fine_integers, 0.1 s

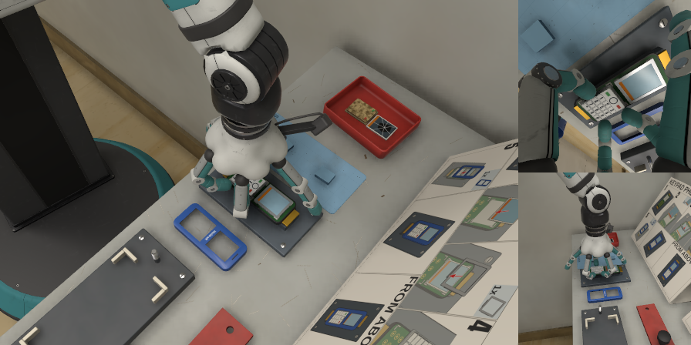R 522 241 30, 0 0 -100, 21 -98 0, 43, tips 0 -30 133, 101 -33 138, 17 24 133, -17 24 133, -102 -33 137. Camera 821 29 658, -41 32 -85, 59 81 2
52210,24123,3026,-31213,-3347,36,4306,0,-2965,13277,10138,-3301,13829,1713,2401,13275,-1709,2397,13285,-10190,-3291,13746

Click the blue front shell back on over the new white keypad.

52216,24135,3576,-31210,-3416,43,5277,0,-3469,13577,11088,-3584,13099,2067,2855,13575,-2064,2852,13585,-11098,-3596,13043
